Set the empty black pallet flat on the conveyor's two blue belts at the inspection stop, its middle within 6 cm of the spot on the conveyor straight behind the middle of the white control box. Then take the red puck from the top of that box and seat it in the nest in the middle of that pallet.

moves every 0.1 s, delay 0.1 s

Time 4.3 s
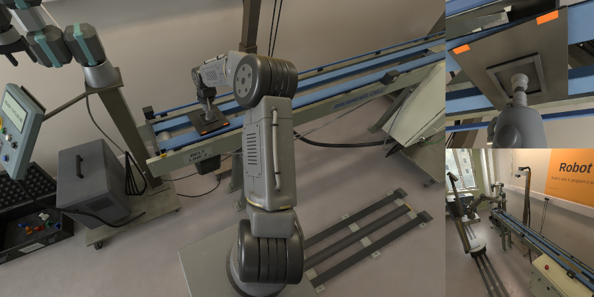C552 R485653411500600500409500460000e520563342 E476552

R500469500
R500466500
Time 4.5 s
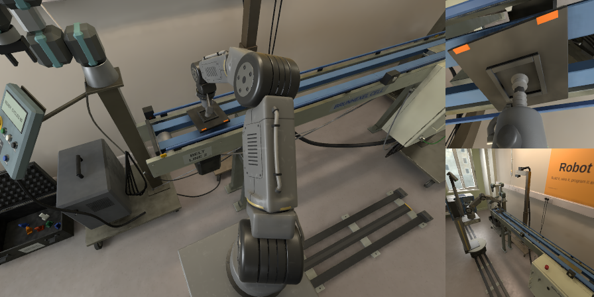C552 R485647411500600500409500460000e520561340 E476552

R500469500
R500475500
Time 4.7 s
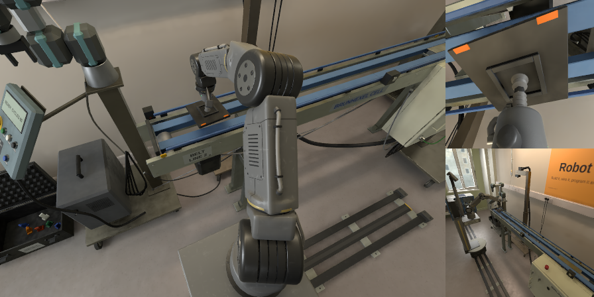C552 R485640411500600500409500460000e520558338 E476552

R500482500
R500487500
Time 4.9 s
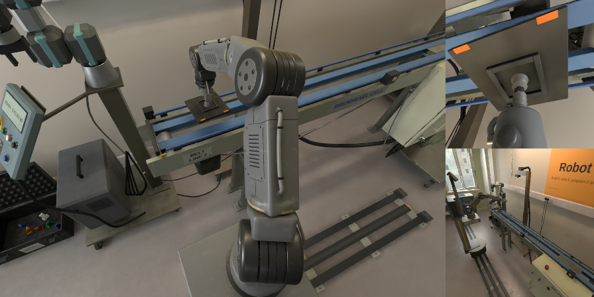C552 R485635411500600500409500460000e520557337 E476552

R500493500
hold
